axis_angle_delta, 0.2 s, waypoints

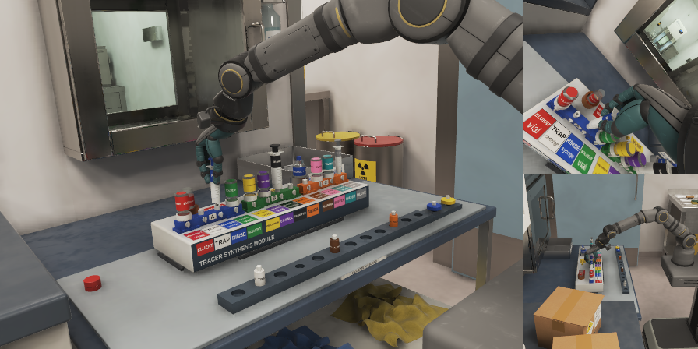R 656 131 932, 0 0 -100, 100 -1 0, 8, tips 13 27 104, 20 45 105, 6 50 105. Base. Camera -69 567 1145, 77 -59 -25, -62 -78 -7

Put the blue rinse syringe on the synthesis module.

position: 0.0 0.1 -0.8; gripper: 0.0; thumb: 0.1 1.1 -0.3; index: -0.1 -0.4 -0.1; middle: -0.1 -0.8 -0.3
base: 0.0 0.0 0.0
